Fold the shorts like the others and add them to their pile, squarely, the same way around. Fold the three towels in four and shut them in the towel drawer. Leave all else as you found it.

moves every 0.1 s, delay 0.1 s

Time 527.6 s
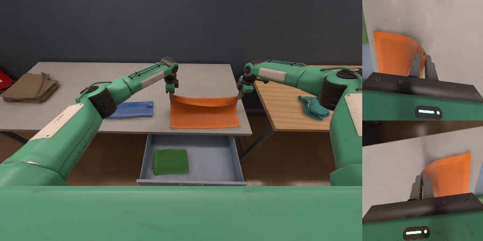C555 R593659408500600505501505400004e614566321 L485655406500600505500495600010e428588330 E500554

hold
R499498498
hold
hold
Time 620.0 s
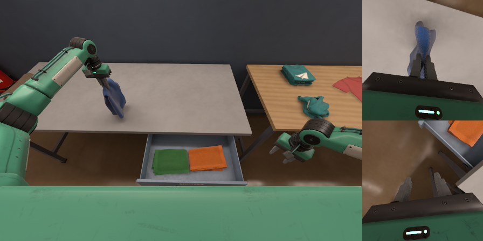C555 R611651308500600500429500570050e663558241 L397627396500600500400500496008e372584307 E500554

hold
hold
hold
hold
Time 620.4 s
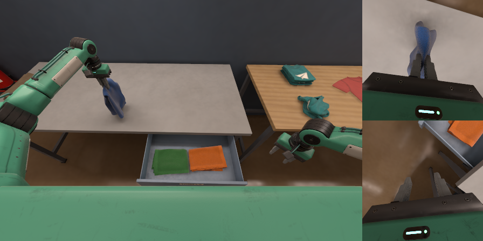C555 R611651308500600500429500570050e663558241 L397627396500600500400500496008e372584307 E500554

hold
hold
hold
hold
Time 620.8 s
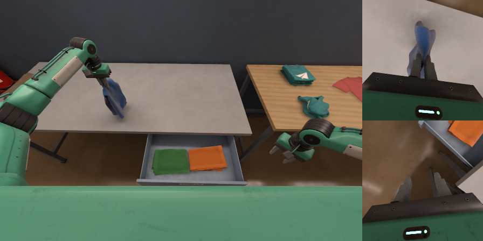C555 R611651308500600500429500570050e663558241 L397627396500600500400500496008e372584307 E500554

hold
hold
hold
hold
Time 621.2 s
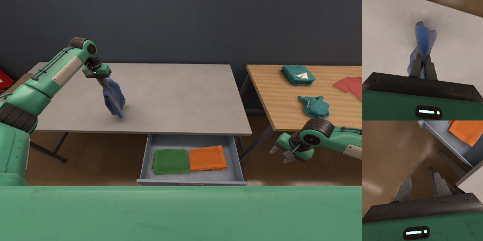C555 R611651308500600500429500570050e663558241 L397627396500600500400500496008e372584307 E500554

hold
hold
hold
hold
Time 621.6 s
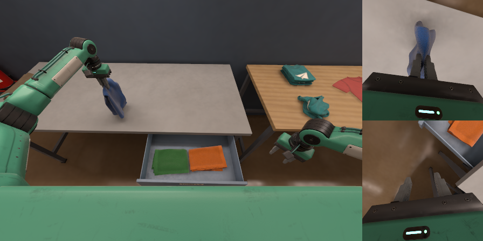C555 R611651308500600500429500570050e663558241 L397627396500600500400500496008e372584307 E500554

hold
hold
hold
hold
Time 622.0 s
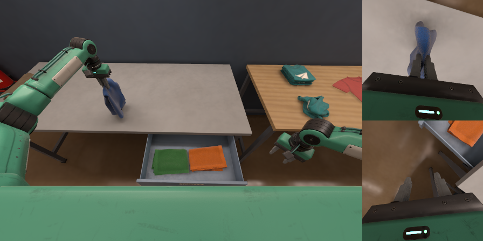C555 R611651308500600500429500570050e663558241 L397627396500600500400500496008e372584307 E500554

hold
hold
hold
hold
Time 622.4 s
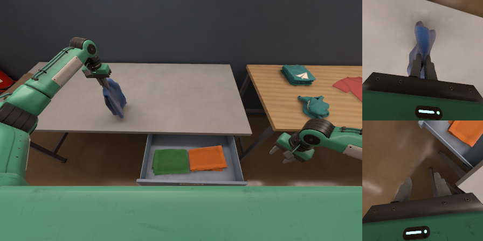C555 R611651308500600500429500570050e663558241 L397627396500600500400500496008e372584307 E500554

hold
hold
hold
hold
